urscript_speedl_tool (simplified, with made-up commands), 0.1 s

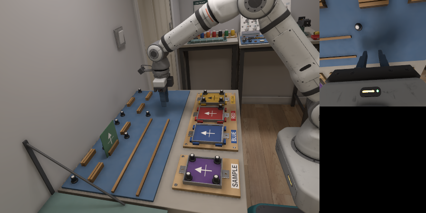R -37 446 843, 0 100 0, 26 0 96, 32. Base. Camera 506, -7 48 87, 99 13 0

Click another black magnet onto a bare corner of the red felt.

speedl(in_tool([0.063, 0.003, 0.003, 0.00, 0.00, 0.00]), a=5)
rq_move(180)
set_base([0.000, 0.000, 0.00])
